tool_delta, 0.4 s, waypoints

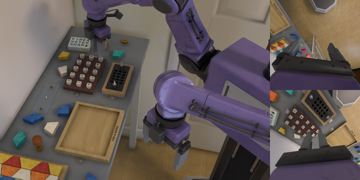R -100 802 990, 0 100 -1, 68 -1 -73, 25. L 104 694 478, 0 100 0, 68 0 -73, 94. Camera 973, 4 71 70, 100 -5 0

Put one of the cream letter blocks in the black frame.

R529478515501500500500 L501500500500500500500
